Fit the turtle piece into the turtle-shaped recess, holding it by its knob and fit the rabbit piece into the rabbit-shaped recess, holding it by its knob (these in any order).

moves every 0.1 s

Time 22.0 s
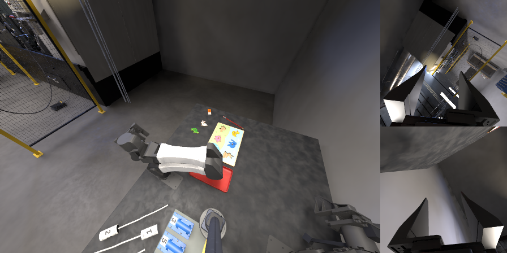C547 R625631280538515591416465541075 L428632364452518586431552450075

hold
L504501502499501498500
L510501504499503494500
L520502508497505490500
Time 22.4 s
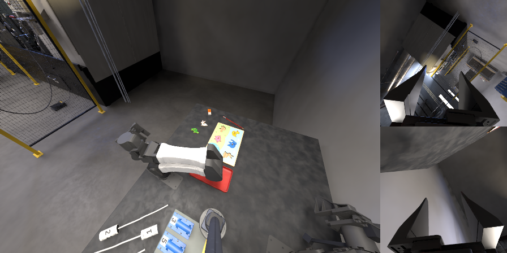C547 R625631280538515591416465541075 L430632365455521587432555451075

L528502511495507486500
L534503514492509484500
L536504514490509483500
L537505513489510484500
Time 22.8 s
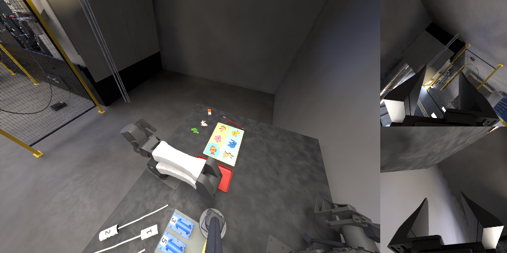C547 R625631280538515591416465541075 L443634370471538588439564453075

L537506513487509485500
L537505513485509487500
L538505514484509489500
L538504514484509491500
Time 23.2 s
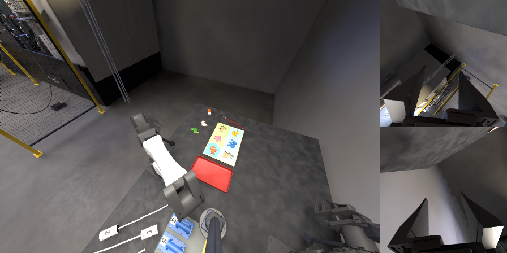C547 R625631280538515591416465541075 L458636375491558581443564448075

L538505514483509492500
L537504514482509494500
L537505514481509496488
L537505514481510499500
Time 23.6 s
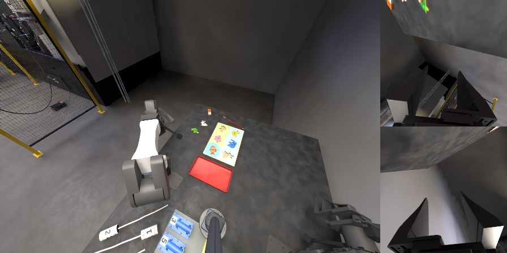C547 R625631280538515591416465541075 L472637380506575566441556442063

L537507513480510501482
L537506513481510503500
L537505513482511505488
L536504513483511507500
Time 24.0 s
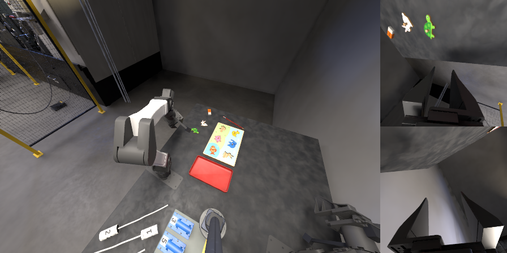C547 R625631280538515591416465541075 L486639385511589544430538440038

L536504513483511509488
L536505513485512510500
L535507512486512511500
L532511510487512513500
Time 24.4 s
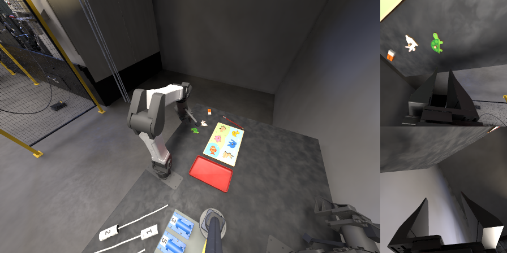C547 R625631280538515591416465541075 L499641389503597525417517446026

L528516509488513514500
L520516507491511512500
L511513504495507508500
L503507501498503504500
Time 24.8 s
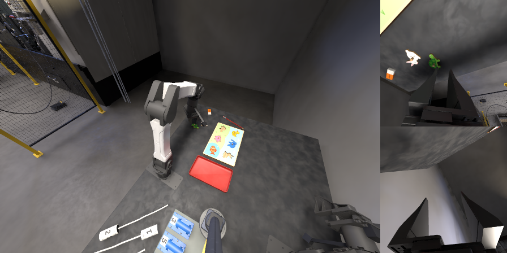C547 R625631280538515591416465541075 L505646392493599515411500455026

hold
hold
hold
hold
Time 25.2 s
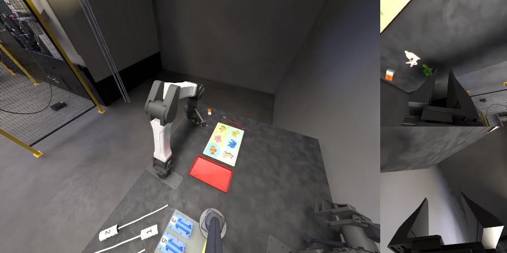C547 R625631280538515591416465541075 L505646392492599515410500456026

L501503506499502500500
L502506512499503500500
L504509517499503500500
L503510520499503500500
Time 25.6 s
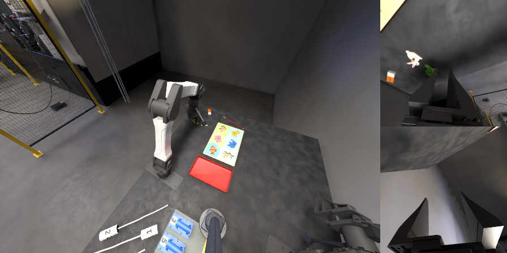C547 R625631280538515591416465541075 L506649396493599514409499458026

L503510522499503500500
L504510521500503499500
L504511520500503499500
L503513518499503499500
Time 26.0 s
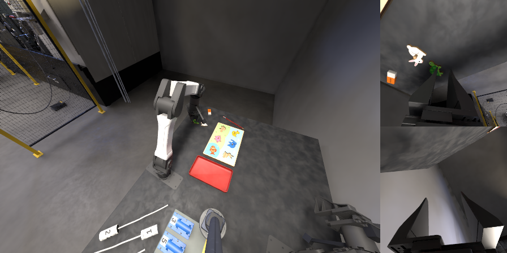C547 R625631280538515591416465541075 L507652403494599514408499462026

L503517515499503499500
L502519510499503499500
L501516504500503499500
L501510502
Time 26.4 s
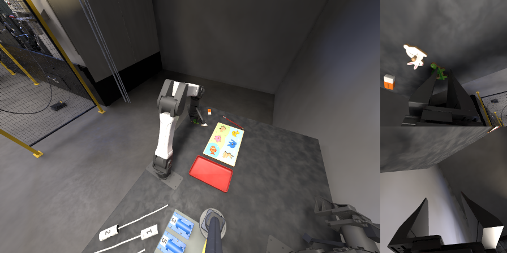C547 R625631280538515591416465541075 L508658406495599513406500465026

L500507500
L499504500499500500500
hold
hold
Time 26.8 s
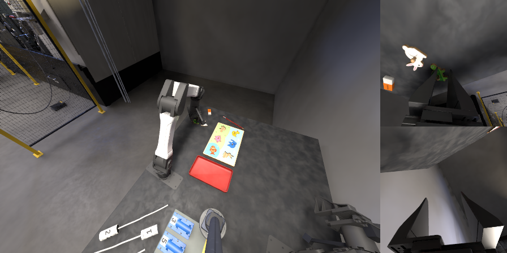C547 R625631280538515591416465541075 L508659407495599514406500465026

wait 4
L500495500
L499489501499500500500
L500484504
L501484508500499500500
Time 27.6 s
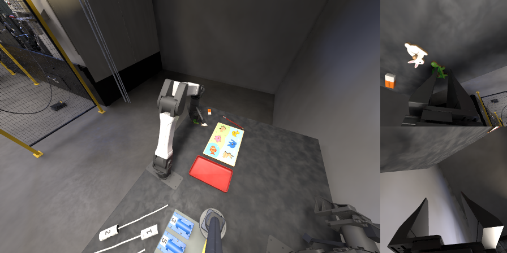C547 R625631280538515591416465541075 L508656407495599513406499465026

L501490515
L500500517500499499500
L499512513
L499519507499499500500
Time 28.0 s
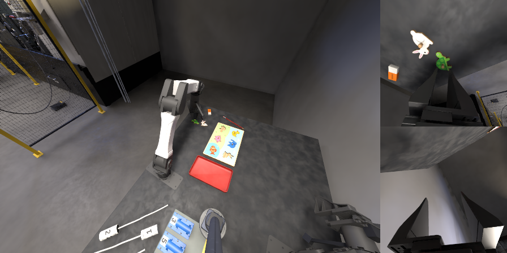C547 R625631280538515591416465541075 L508654412495599513407500464026

L500517504
L500511501
L500506500
hold
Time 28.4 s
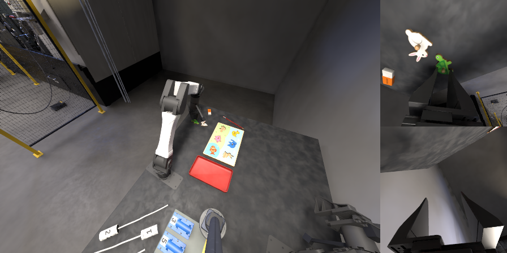C547 R625631280538515591416465541075 L508658413495599513407500464026

hold
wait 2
L499503499499499500474
hold
hold
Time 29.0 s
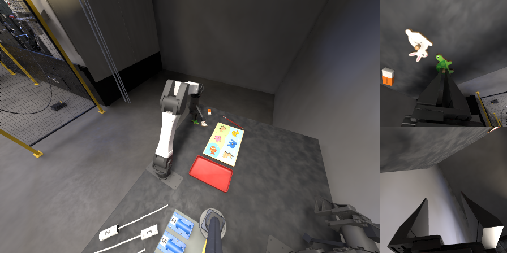C547 R625631280538515591416465541075 L508658413495599513407500463007

hold
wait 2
L500496500
L500489499499501500500
L503481499499507500500
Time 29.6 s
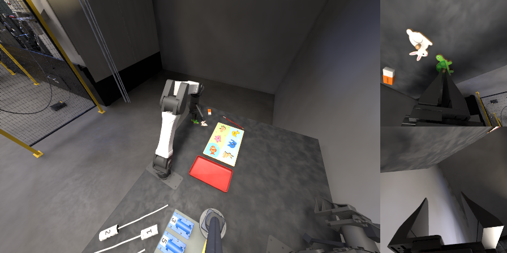C547 R625631280538515591416465541075 L509657413495599513407500464006

L507476497499514500500
L514475494500518499500
L521479490500520499500
L525485487499521499500
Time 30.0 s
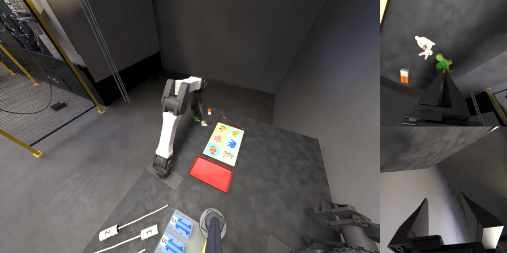C547 R625631280538515591416465541075 L513649411498599512401500483006

L527488487500522499500
L527493488500521499500
L527497487499521500500
L527499486499521500500
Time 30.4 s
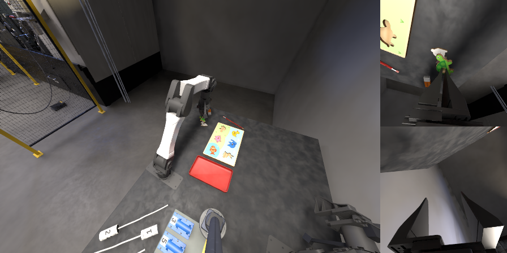C547 R625631280538515591416465541075 L523646406502599512401501511006

L528500485499521500500
L528500485499521499500
L528501486499521499500
L528501486500521499500
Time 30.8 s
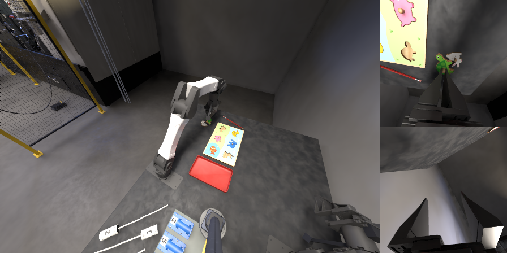C547 R625631280538515591416465541075 L533645401506599510407502538006

L528501486500521500500
L528501485500521500500
L528502485499521500500
L528502486499521499500
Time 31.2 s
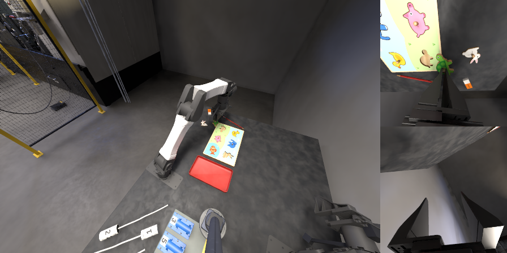C547 R625631280538515591416465541075 L542645396509599509419502558006

L528504486500521499500
L526507486500521499500
L524510487500521500500
L516510492500515500500
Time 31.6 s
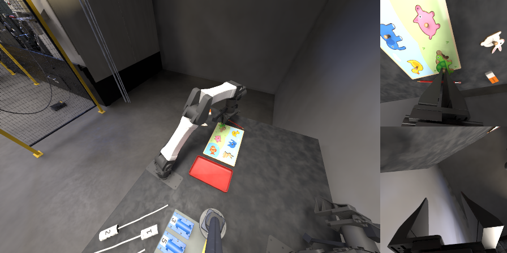C547 R625631280538515591416465541075 L553647391512599506440503580006

L508509496500509500500
hold
hold
hold
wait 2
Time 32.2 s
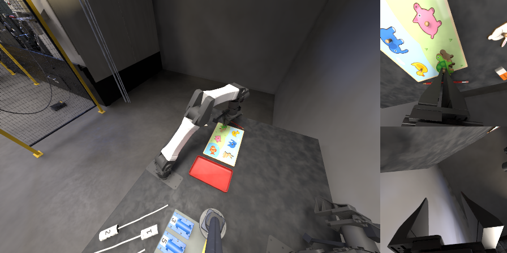C547 R625631280538515591416465541075 L555649390513599506446502584006

L500507501499500499500
L500511504498499498500
L500514505498498498500
L500513507499498498500
